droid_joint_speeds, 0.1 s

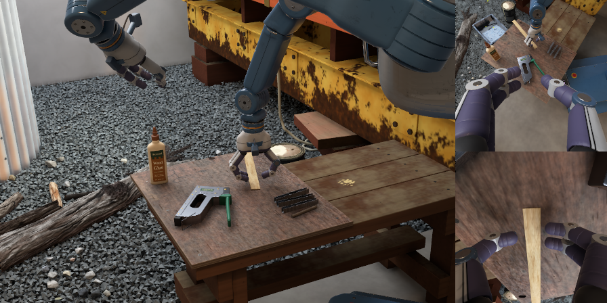R joints 87 13 63 1 -24 -39, 550 -337 19, -1 -1 -100, 90 43 -1, 36, tips 0 -27 129, 12 26 131, -12 26 131. L joints 116 -7 52 47 -76 -24, 651 7 399, -16 -65 -74, -97 22 1, 29, tips 0 24 146, 12 -23 147, -12 -23 147. Torso joints 554. Camera 14 1125 785, 36 -84 -40, -93 -37 -4

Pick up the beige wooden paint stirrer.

[-0.05, 0.02, -0.01, 0.12, 0.10, -0.12, 0.71, 0.000, 0.000, 0.000, 0.000, 0.000, 0.000, 0.000, 0.000, 0.000, 0.00, 0.00, 0.01, 0.00, 0.00, 0.00, 0.77, 0.000, 0.000, 0.000, 0.000, 0.000, 0.000, 0.000, 0.000, 0.000, 0.000]
